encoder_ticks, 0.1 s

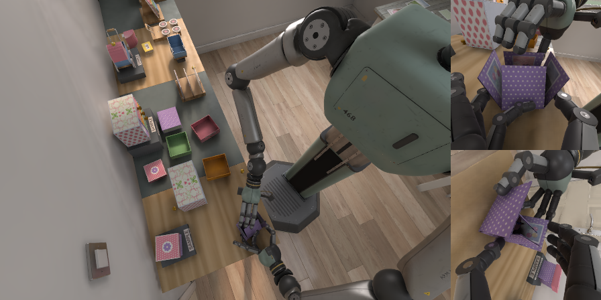R joints 22 41 -89 100 21 -21 39, 432 -18 69, 61 57 -55, 40 38 83, 72, tips 0 -45 145, 23 44 147, 0 44 147, -23 44 146. L joints 34 24 -66 43 -60 41 78, 430 44 37, -12 -93 -35, -99 12 1, 94, tips 0 54 146, 23 -99 132, 0 -58 149, -23 11 136. Torso joints 922. Base. Camera 545 -3 1003, -22 -32 -92, -81 58 -1
2299,2514,1039,3191,2287,1814,2494,72,0,-45,145,23,44,147,0,44,147,-23,44,146,2431,2317,1301,2541,1371,2512,2937,94,0,54,146,23,-99,132,0,-58,149,-23,11,136,922,0,0,2048

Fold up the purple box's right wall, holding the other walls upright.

2297,2506,1040,3186,2289,1813,2492,72,0,-45,146,23,45,147,0,45,147,-23,44,146,2431,2316,1300,2539,1371,2514,2937,93,0,53,146,23,-98,132,0,-57,149,-23,4,136,922,0,0,2048
